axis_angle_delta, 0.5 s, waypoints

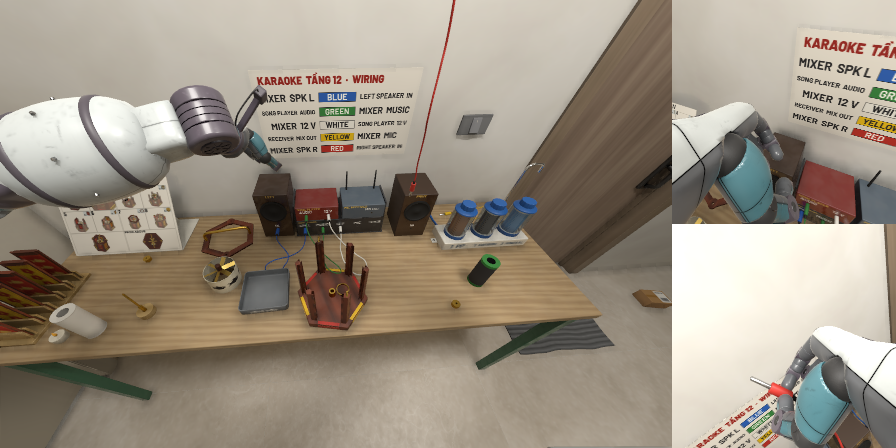R 673 -170 826, 53 63 -58, 77 -64 0, 0, tips 25 43 133, 28 70 135, 9 56 78. L 676 174 430, 36 -43 -83, -77 -64 0, 15, tips 24 -33 133, 26 -83 135, 9 -54 93. Base. Head 0 45. Camera 120 -2 743, 71 0 -71, 0 -100 0

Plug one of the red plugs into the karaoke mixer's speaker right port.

right position: 0.0 0.2 0.0; rotation: -0.90 0.37 -0.21 0.2; thumb: 0.4 1.4 -0.7; index: 0.3 -1.4 -0.8; middle: 0.0 0.0 0.0
left position: 0.0 0.2 0.0; rotation: -0.75 -0.61 0.25 0.2; gripper: 1.5; thumb: 0.0 0.0 0.0; index: 0.1 0.0 0.0; middle: 0.0 0.0 0.0
base: -1.2 -5.0 -10.0
head: -0.1 0.0
